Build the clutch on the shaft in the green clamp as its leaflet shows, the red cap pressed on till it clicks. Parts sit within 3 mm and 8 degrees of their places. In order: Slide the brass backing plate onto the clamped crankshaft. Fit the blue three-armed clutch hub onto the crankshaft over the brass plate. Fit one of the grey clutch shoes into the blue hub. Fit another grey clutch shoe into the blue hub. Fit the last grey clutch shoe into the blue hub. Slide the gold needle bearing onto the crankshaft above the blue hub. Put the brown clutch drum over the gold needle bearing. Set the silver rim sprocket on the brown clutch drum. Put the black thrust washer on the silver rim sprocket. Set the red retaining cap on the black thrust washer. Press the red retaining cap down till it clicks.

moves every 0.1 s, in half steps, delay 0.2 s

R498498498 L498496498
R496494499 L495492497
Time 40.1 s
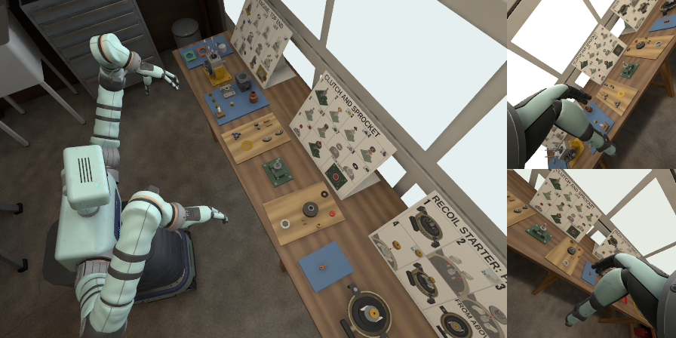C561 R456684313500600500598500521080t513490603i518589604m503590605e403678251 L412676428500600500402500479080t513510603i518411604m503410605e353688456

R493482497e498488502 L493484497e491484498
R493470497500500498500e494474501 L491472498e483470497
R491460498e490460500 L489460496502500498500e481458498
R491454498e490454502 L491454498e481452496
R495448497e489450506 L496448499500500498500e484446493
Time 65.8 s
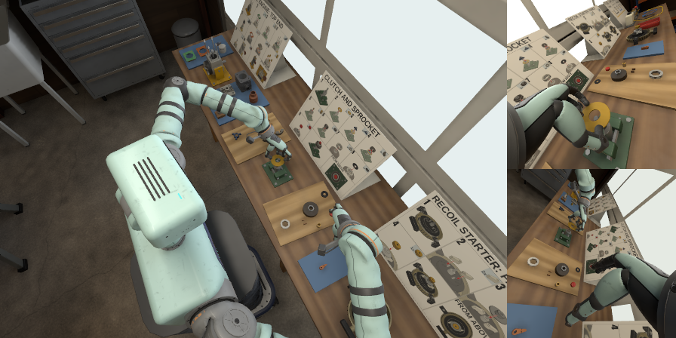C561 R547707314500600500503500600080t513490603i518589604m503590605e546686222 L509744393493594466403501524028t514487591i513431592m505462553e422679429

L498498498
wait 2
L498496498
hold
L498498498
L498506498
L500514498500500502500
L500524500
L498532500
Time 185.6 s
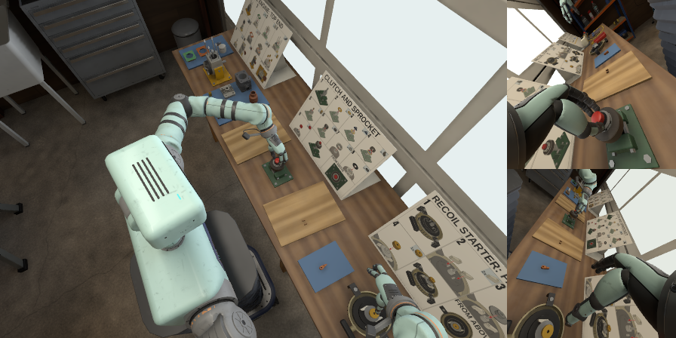C561 R567706271500600500503500600080t513490603i518589604m503590605e526679191 L509743393502599488428510569020t511478604i520445606m505445605e421697426

hold
L498496500
L498490500
L498482498
L498480498504500499500
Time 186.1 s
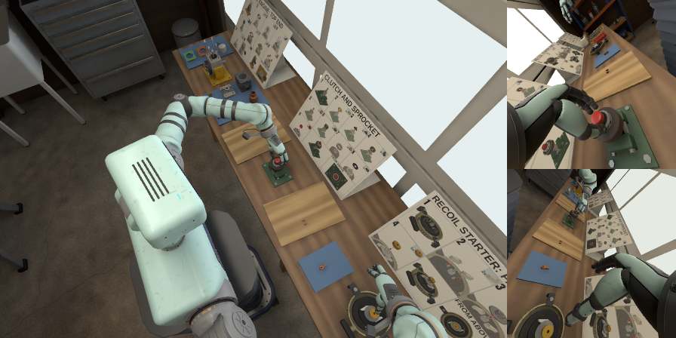C561 R567706271500600500503500600080t513490603i518589604m503590605e526679191 L509742394502599488428510569028t512481604i520440605m505440605e421697426

L498482498508500500500
L496486499513500502500
L496490499515500503500
L498494498513500503500
hold
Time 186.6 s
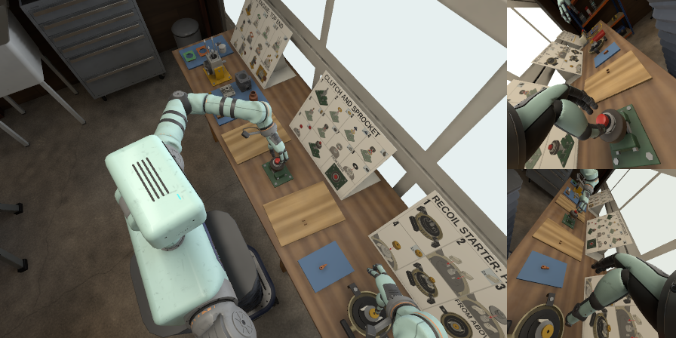C561 R567706271500600500503500600080t513490603i518589604m503590605e526679191 L509739394501600495428504570028t512481604i520440605m505440605e422693427

L498496500502500500500
hold
Lt501494500i500504500m500505500
hold
L498498498i500504500m500505500
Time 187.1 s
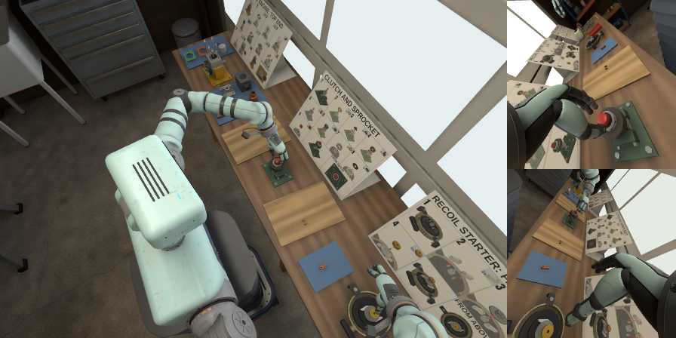C561 R567706271500600500503500600080t513490603i518589604m503590605e526679191 L509739394500600499428501570028t512481604i520441605m505440605e423692427

Lt500496500i500504500m500505500
Lt500496500i500504500m500505500
Lt500496500i500504500m500505500
Lt500496500i500504500m500505500
Lt500496500i500504500m500504500
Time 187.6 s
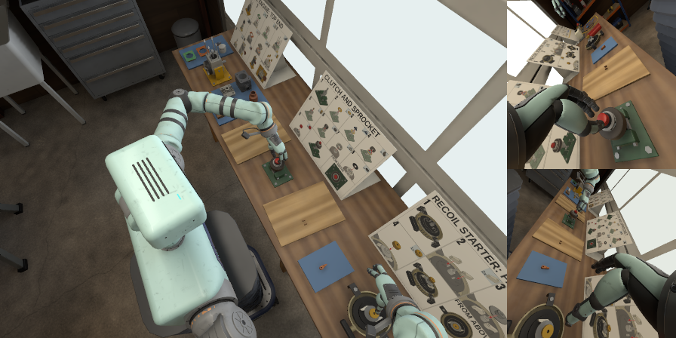C561 R567706271500600500503500600080t513490603i518589604m503590605e526679191 L509739394500600499428501570013t513473604i520447605m505449605e422692427

Li500505500
Lt500493498i499503499m500504498
Lt500499500i500502500m500501500
Lt500495498i500502499m500503499
Lt501490496i499505498m500505498
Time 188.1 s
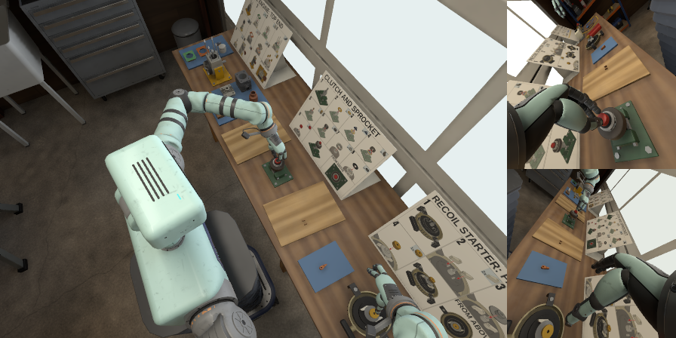C561 R567706271500600500503500600080t513490603i518589604m503590605e526679191 L509739394500600499428501570001t513467604i520453605m505454605e422692427

Lt500502501i500500501m500499501
Li500499501m500497501
hold
hold
L498504498
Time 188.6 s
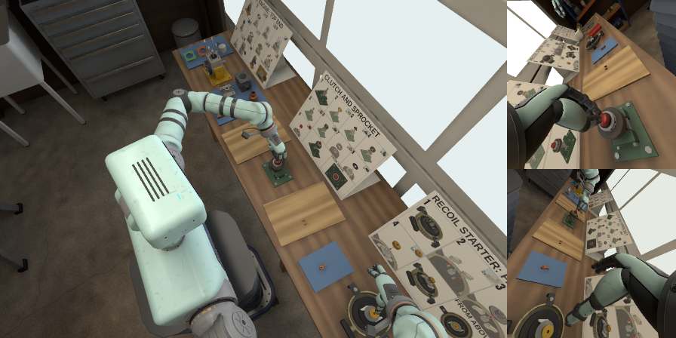C561 R567706271500600500503500600080t513490603i518589604m503590605e526679191 L509739394500600499428501570001t513467604i520454605m505454605e422692427

L498512498
L498514500
L498512500
L496514501502500502500
L496518503i501499500
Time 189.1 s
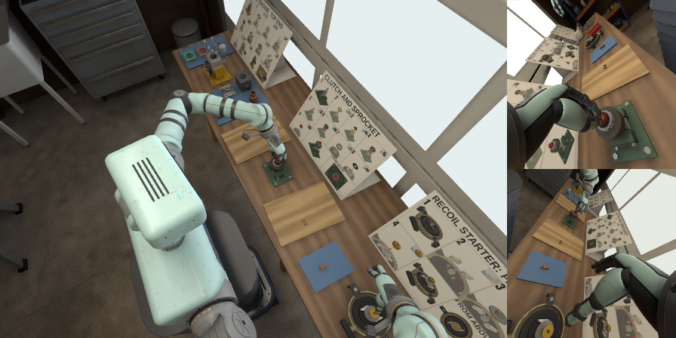C561 R567706271500600500503500600080t513490603i518589604m503590605e526679191 L509741393501600499428501570002t513468605i520454605m505454604e423693427

L496522503
L495526505t500499500i501498501m501497502
Lt500498499m501496503
Li501497502
Lt500497499m501495504
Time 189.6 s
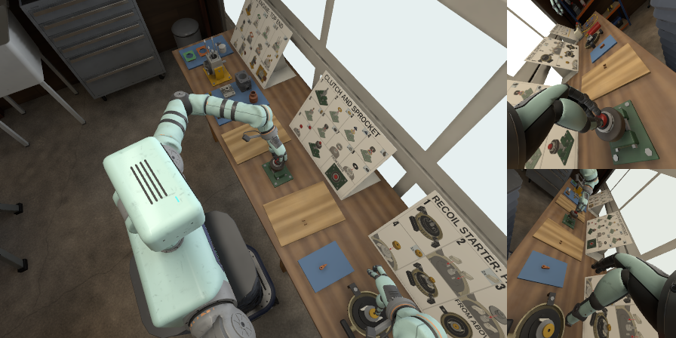C561 R566706271500600500503500600080t513490603i518589604m503590605e527679191 L509741393501600500428501570002t513470605i520455604m505456603e423694427

L493526506500500502500i501496502
Lm501494504
Lt500496499i501495502
L493524506m500493504
L495514505t500496499i501494501m500492504
L495498505t500499499i501491501m500489504
L495468505t500506499i500487500m500483504
